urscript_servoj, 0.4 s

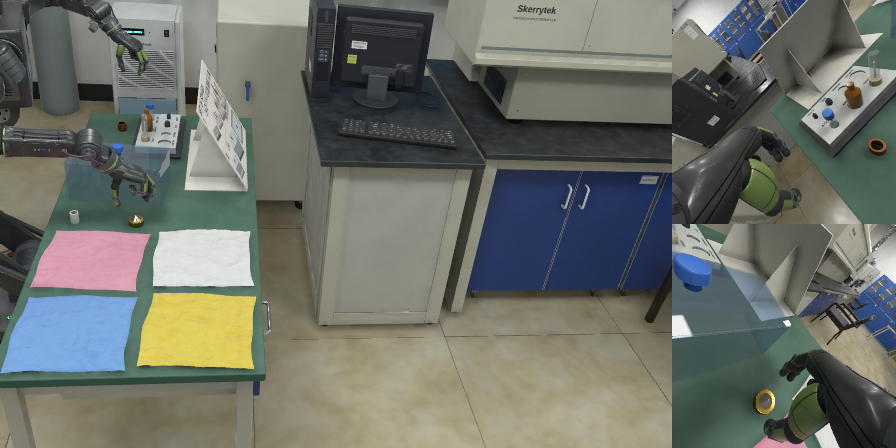R joints 114 112 -120 104 95 -51 -26, 334 -526 884, 0 0 -100, 97 25 0, 63, tips 15 8 124, 23 86 126, 7 86 125, -10 40 66, -21 39 59. L joints 86 72 -85 130 67 -60 39, 420 219 966, 1 0 -100, -91 42 -1, 46, tips 15 -16 125, 24 -77 126, 6 -77 125, -10 -40 66, -21 -39 60. Torso joints 402. Base. Camera 217 -2219 1918, 33 77 -55, 94 -34 9
servoj([1.9849, 1.9602, -2.0887, 1.8182, 1.6532, -0.8864, -0.4452]) # right
rq_move(87) # right
set_thumb([0.015, 0.008, 0.124]) # right
set_index([0.023, 0.086, 0.126]) # right
set_middle([0.007, 0.086, 0.125]) # right
set_ring([-0.010, 0.040, 0.066]) # right
set_little([-0.021, 0.039, 0.059]) # right
servoj([1.4950, 1.2593, -1.4891, 2.2715, 1.1616, -1.0546, 0.6776]) # left
rq_move(133) # left
set_thumb([0.015, -0.016, 0.125]) # left
set_index([0.024, -0.077, 0.126]) # left
set_middle([0.006, -0.077, 0.125]) # left
set_ring([-0.010, -0.040, 0.066]) # left
set_little([-0.021, -0.039, 0.060]) # left
set_torso([0.402])
set_base([0.000, 0.000, 0.0000])

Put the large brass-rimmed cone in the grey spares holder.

servoj([1.9859, 1.9631, -2.1082, 1.8161, 1.6501, -0.8667, -0.4515]) # right
set_thumb([0.015, 0.007, 0.124]) # right
servoj([1.4938, 1.2591, -1.4900, 2.2715, 1.1601, -1.0537, 0.6782]) # left
set_thumb([0.015, -0.015, 0.125]) # left
set_middle([0.006, -0.078, 0.126]) # left
set_little([-0.021, -0.039, 0.059]) # left
set_base([0.000, 0.000, 0.0004])
